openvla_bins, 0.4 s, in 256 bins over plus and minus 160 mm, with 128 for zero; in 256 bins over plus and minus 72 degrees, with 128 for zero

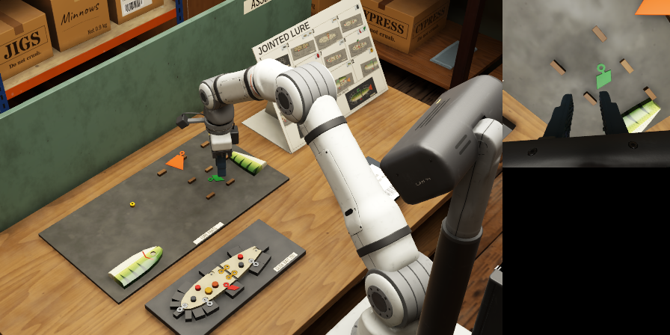R -76 -2 1890, 1 76 64, -14 -64 76, 31. Base. Camera 1312, 0 -75 -66

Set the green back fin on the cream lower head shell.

126 127 147 128 128 127 73 128 128 128
